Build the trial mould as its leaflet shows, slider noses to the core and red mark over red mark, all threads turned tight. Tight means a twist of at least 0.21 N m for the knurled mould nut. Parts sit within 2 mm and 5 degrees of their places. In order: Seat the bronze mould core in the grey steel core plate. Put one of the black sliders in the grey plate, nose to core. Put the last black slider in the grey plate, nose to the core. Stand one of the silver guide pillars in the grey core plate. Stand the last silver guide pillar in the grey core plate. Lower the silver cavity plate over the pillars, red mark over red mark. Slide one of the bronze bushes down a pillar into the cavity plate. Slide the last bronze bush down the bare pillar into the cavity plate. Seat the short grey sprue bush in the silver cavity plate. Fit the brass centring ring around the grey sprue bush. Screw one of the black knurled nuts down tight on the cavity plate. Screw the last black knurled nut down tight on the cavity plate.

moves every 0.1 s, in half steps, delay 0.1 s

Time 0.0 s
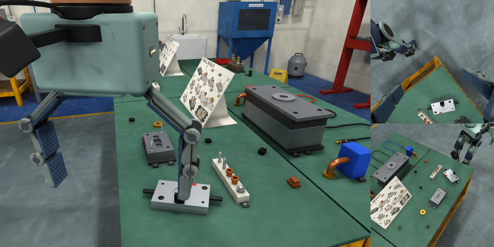C526 R480548306500600500401500514138e552449265

hold
B502501505
B508505517
B515511533
B522516548
B527520560
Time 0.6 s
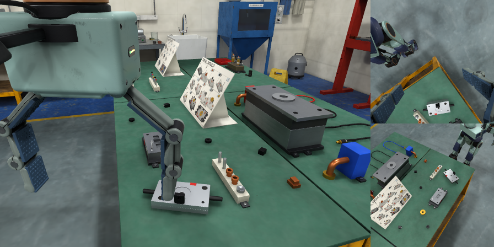C526 R474548304500600500400500507138e549449267

B529521565
B530522567
B529521565
B526519558
B520515546
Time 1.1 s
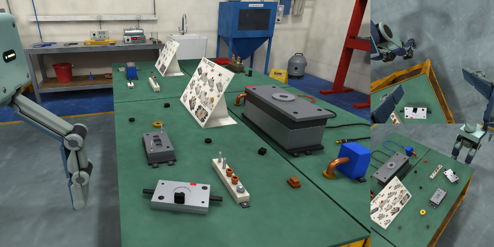C526 R451548296500600501402501482138e534449278

B514510531
B506504513
hold
hold
hold
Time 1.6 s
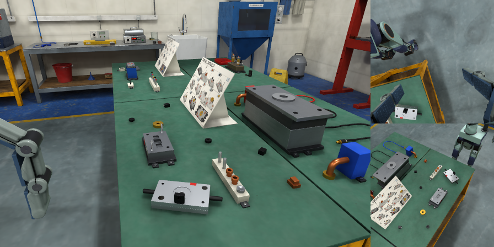C526 R444548292500600501403501475138e526450282

hold
hold
hold
Re502500511
hold
Re503502519
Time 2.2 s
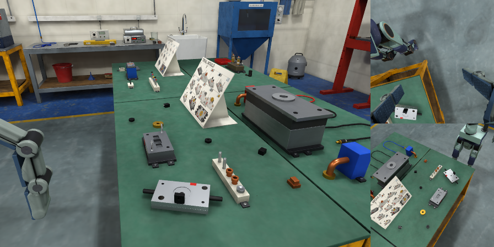C526 R444548292500600501403500475138e527450283

Re503502524
Re501502523
Re503502521
Re503504524
R500498500e502504527
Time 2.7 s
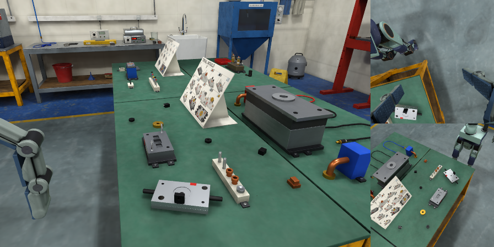C526 R444548292500600501403501475138e527450288

Re502504530
Re502506533
Re502508536
R500500500e501510541
Re501514547
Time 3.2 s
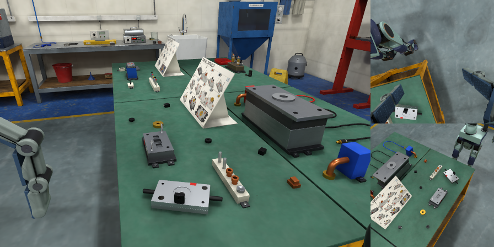C526 R444548292500600501403501475138e528452296

R500500500500500500460e499516548
R505498506500500500460e508510533
R515496514498500501460e518500511
R532496525500500500460
R546496537500500500460e546486486
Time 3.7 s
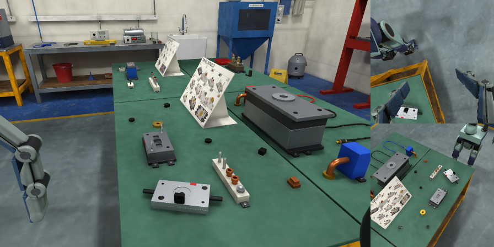C526 R447547294500600500403500475108e530454305

R552494545500500500460e553488488
R557494551502500499460e557486474
R559496550503500500462e555486466
R560498551504502499500e558494487
R564498556506502500500
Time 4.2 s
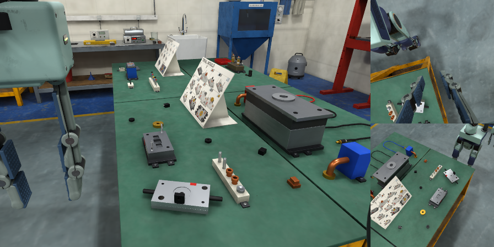C526 R462546306499600502403500475035e544450299

R565498557506500500500
R578498565508500501500
R588500574510502502500
R595500582510502502500
R596502583511500501500
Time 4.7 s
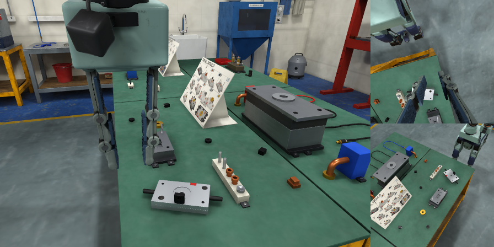C526 R483546324497600509403499475034e567455307

R596506583513500499500
R594508580511502501500
R596510583511502501500
R596512583514502501500
R594514580514502501500
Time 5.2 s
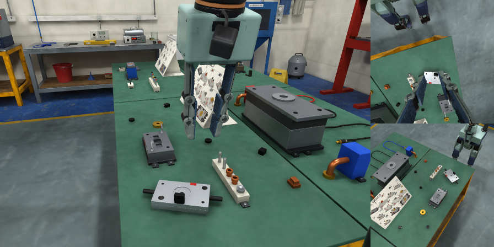C526 R509548346494598519403499476034e594467308

R594516580511500501500
R594518580511500501500
R594522580511502501500
R594526580513502499500e551548477
R594530580514502501500
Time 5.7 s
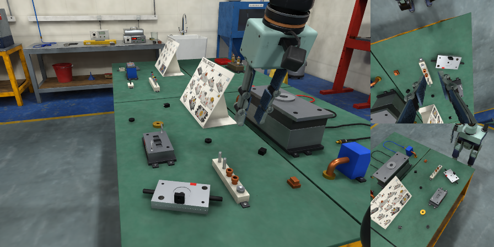C526 R535553367492595529403499476034e613480300

R593534583513502502500
R591536577511500501500
R589544579511500501500e535552491
R588550577513502502500e533558495
R585558574513502502500e529558496
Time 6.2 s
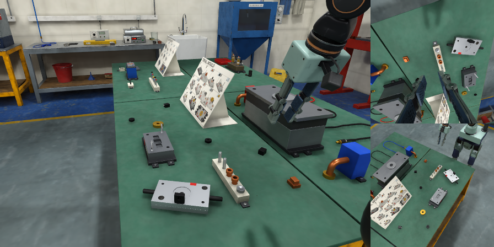C526 R560563389490591539403499476034e625495295

R583564571513502499500e526558499
R577572568513502499500e524560503
R573580563513502502500e519564507
R565592557510500502500e518568508
R556602549508500501500e515572511
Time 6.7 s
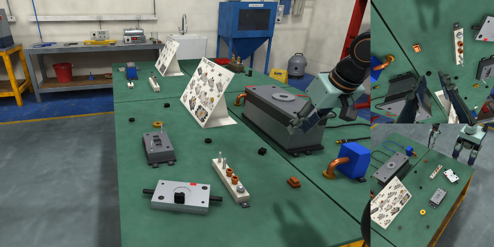C526 R582582406488586549403499477034e632512295

R544608541508502501500e510570512
R533608529e506566513
R521596519e502554514
R509578511502500499500e501544510
R502560506
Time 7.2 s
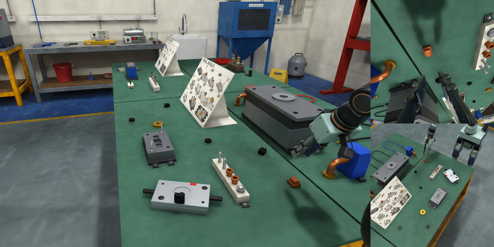C526 R592609415487584553403499477034e634531298

R501540502
R500522500
hold
hold
R499506496
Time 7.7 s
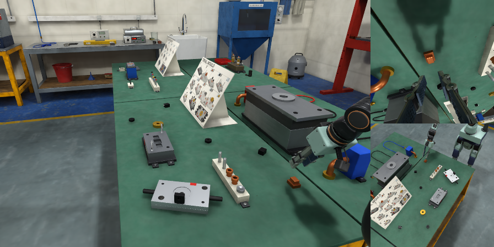C526 R592616415488584553403500477034e634536299

R496514493
R496528493
R498542494
R497550497499500498500e498532504
R499548498
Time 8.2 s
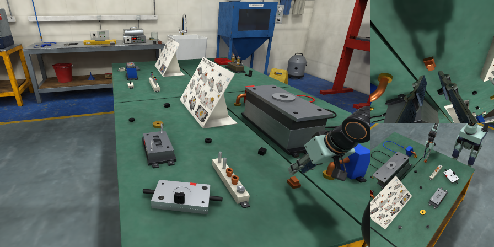C526 R591623413488584553403500477034e634539299

R500536500
R500520500
R500510500
hold
hold
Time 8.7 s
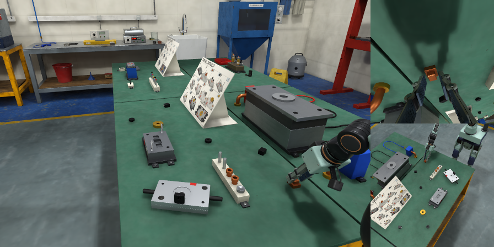C526 R591630413488584553403501477034e634544300

R500500500500500500466
hold
hold
hold
hold
hold
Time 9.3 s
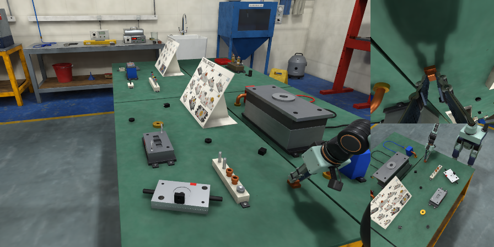C526 R591630413488584553403501477019e634544300

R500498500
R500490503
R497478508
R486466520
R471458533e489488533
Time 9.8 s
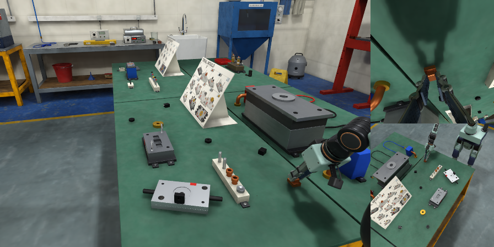C526 R591628414488584553403500477019e634542301

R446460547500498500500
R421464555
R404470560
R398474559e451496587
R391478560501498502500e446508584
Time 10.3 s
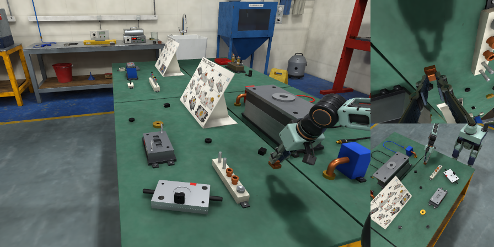C526 R574618427488585552403501476019e627538317

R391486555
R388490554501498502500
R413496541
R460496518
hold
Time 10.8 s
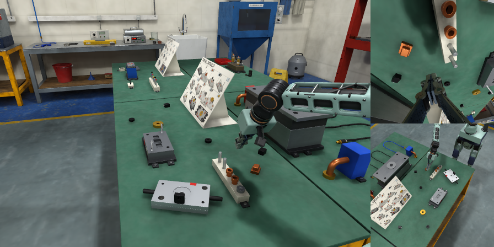C526 R546615442487584552403500475000e611538339

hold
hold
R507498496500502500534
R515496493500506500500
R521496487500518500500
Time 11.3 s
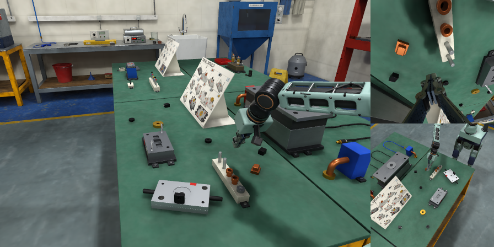C526 R546614442487584553403500476000e610538339

R525498483500530500500
R532500482499542498500
R538504480497552500500
R538506477497556500500
R536508477499556498500
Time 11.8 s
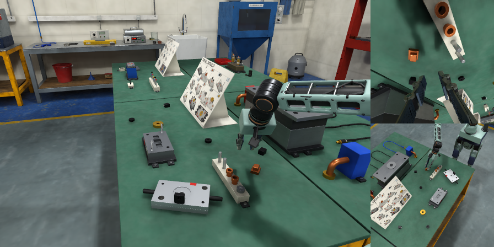C526 R554614438504584554400500507034e611536339

R531510481499548498500
R525512486500536500500
R518514490500522500500
R512516492499510498500e502530499
hold
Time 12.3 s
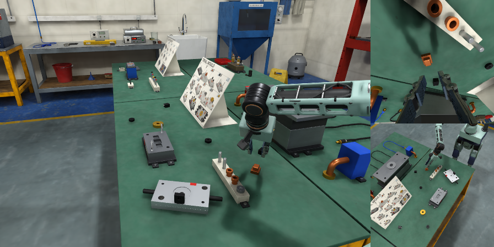C526 R562616433525584548410501544034e608536342

R502504499498502501500
hold
R500502500500500500500
hold
R500506500
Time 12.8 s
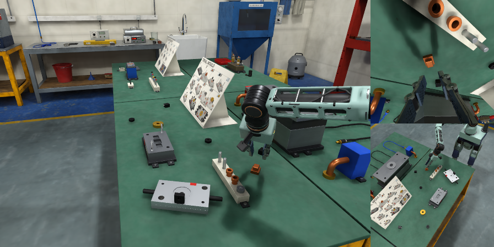C526 R562618433525584547411501546034e608540342

R500514500
R500526500502500499500
R500538500
R500544500
R500542500500502500500e494530502
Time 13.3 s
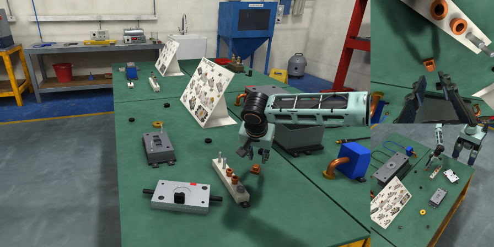C526 R562623433526584548411501546034e607542342

R500532500
R498518501
hold
R500502500
hold
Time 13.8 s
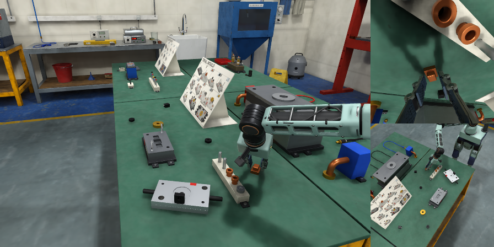C526 R562630433526584547412501547034e606547343

hold
R500500500500500500466
hold
hold
hold
hold
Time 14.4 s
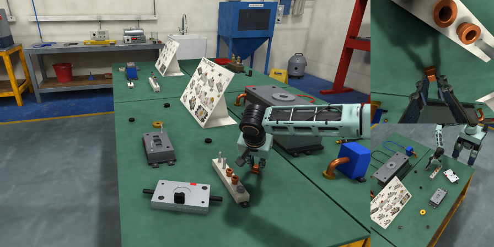C526 R562630433526584547412501547020e606547343

hold
R500498500
R500490503
R498480507
R490466519500498500500
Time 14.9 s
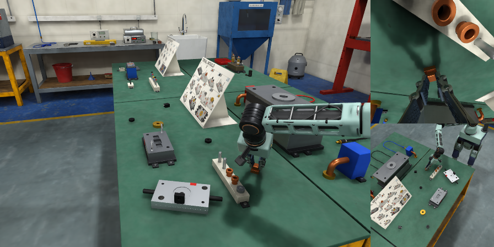C526 R562629433526584547412501547019e606546343

R477456531500496500500
R452454542502490499500e465486527
R428460549502484499500
R411468553502476499500
R397472555502470499500e441492538
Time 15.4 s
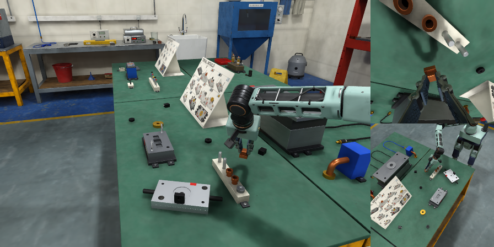C526 R550619444522584549408502538019e599542349

R393478551501468502500e439502534
R389482549501468502500e434500534
R390484548503468500500e428500530
R388492545503468500500e424506529
R386494543501468502500e417508527
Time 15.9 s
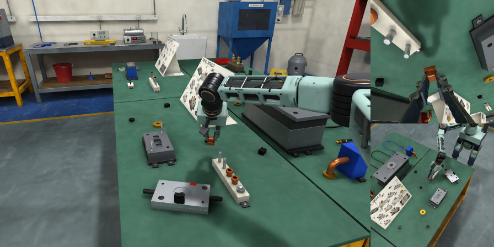C526 R520613458507584554400502509019e580541359

R388500539501470502500e418516521
R387496537503468500500e412514518
R387498535503468500500e405514513
R390500529503474500500e396514508
R398504523503480500500e393516502
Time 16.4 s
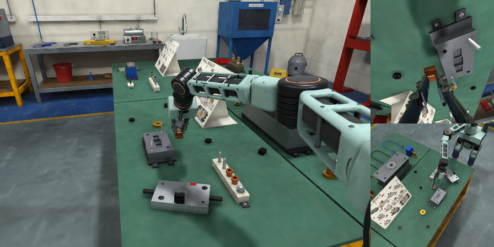C526 R492613468492584553401502483019e555544365

R415504512503488500500
R436506503
R462506496500498500500
R479508491
R495506494
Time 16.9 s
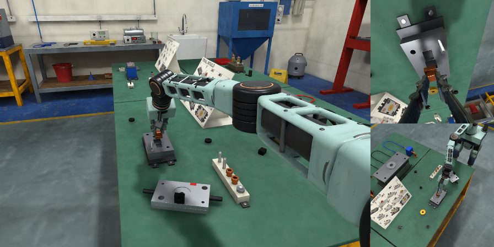C526 R471614471487584553404502473019e533546364

hold
hold
hold
R501500502
R500504500
R498510501501500502500
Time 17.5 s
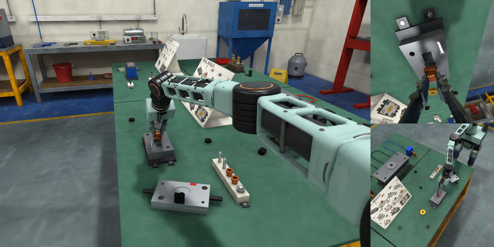C526 R471615470486584552404502473019e533547364

R498512501
R498510501
R498510501
R500510500
R500510500
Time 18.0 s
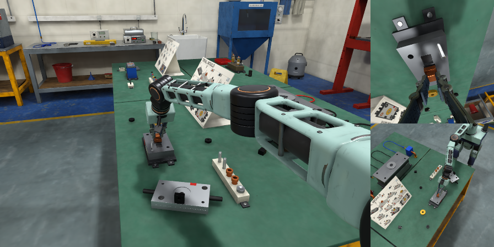C526 R470618471486584553404501472019e532548363

R500510500
R500510500
R500512500
R500510500
R502508499
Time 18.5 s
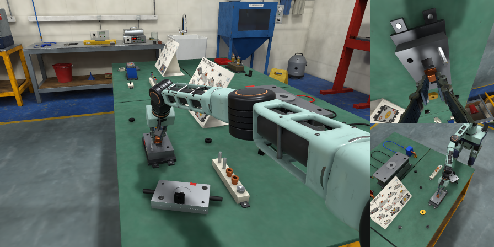C526 R470622471486584553404501472019e531550363

hold
hold
R500502500500500500518
hold
hold
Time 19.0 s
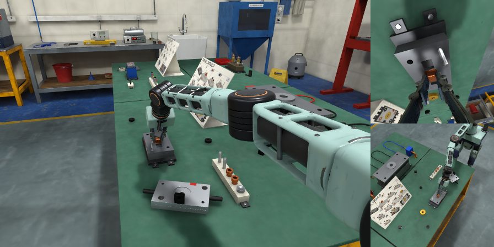C526 R470622471486583553404501473020e531550363

hold
hold
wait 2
R501500502
R501496502
R500486500
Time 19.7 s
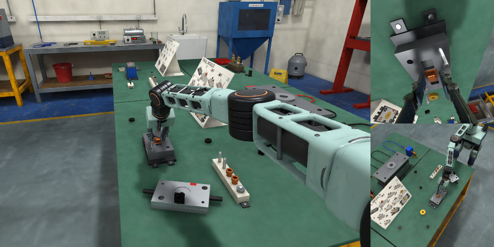C526 R471622471486584553404501473037e531550363

R506474500
R526466499
R551466498498504501500e567484510
R581470499497512500500e580486507
R602478496497522500500e582484506
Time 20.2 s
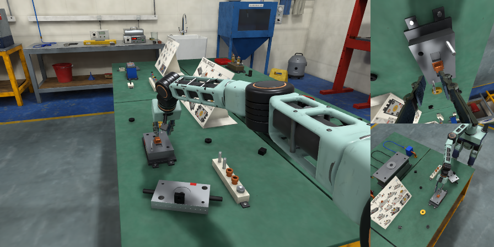C526 R478615470487584553403501475037e540546365

R618482496494532500500e581480499
R622490494494538500500e568484496
R622494494493540498500e554486495
R625496495493540501500e551488495
R628500495493542501500e546490492
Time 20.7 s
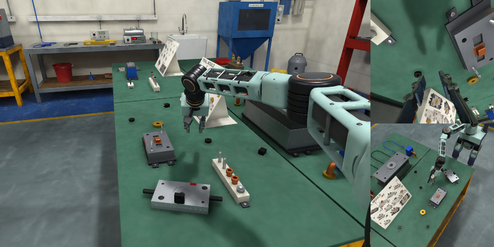C526 R511611469504586551400501507037e560542364

R629502494493542501500e545492490
R622504494493542501500e533496492
R628510495493542501500e533502490
R626508496496542501500e529500491
R624510493496540501500e525506492
